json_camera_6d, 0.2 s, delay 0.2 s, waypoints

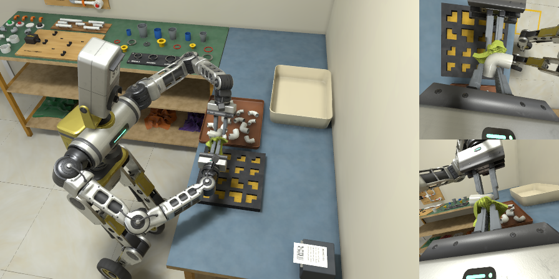R 31 13 1508, 19 -79 59, 98 13 -14, 6. L 43 -36 1529, -6 91 41, -95 -18 25, 26. Base. Camera 1292, -2 -68 -73
{"right": {"position": [0.031, 0.013, 1.508], "rotation": [-0.032, -0.603, -0.797, 0.982, 0.130, -0.138], "gripper": 0.006}, "left": {"position": [0.043, -0.036, 1.529], "rotation": [-0.298, 0.374, -0.878, -0.952, -0.179, 0.247], "gripper": 0.026}, "base": [0.000, 0.000, 0.000]}

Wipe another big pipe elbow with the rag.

{"right": {"position": [0.042, 0.003, 1.492], "rotation": [-0.013, -0.696, -0.718, 0.980, 0.132, -0.145], "gripper": 0.004}, "left": {"position": [0.047, -0.034, 1.524], "rotation": [-0.453, 0.431, -0.780, -0.890, -0.258, 0.375], "gripper": 0.000}, "base": [0.000, 0.000, 0.000]}
